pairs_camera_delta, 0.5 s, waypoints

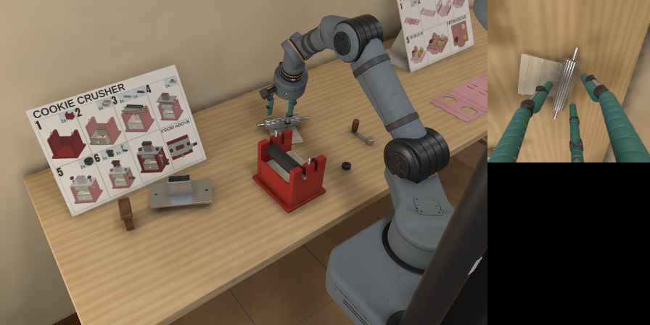R 128 -158 1398, -6 51 86, -95 -28 10, 70. Base. Camera 872, -1 -74 -67

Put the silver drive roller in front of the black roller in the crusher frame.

position x=-2 y=+10 z=+17 rotation rx=+0.1 ry=+0.1 rz=-0.2 | base forward=+0 left=+0 turn_left=+0.0
